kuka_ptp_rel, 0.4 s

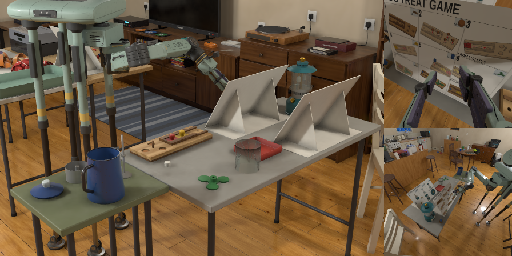R joints 55 107 -83 130 -120 79 89, 754 62 197, 74 -7 -67, -10 -100 -1, 46. Torso joints 618. Base. Camera 1322 -2276 920, -28 89 -37, 95 30 0

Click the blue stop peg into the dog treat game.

PTP_REL {A1 -17.17, A2 0.70, A3 -4.16, A4 -11.82, A5 -0.12, A6 4.39, A7 3.83}
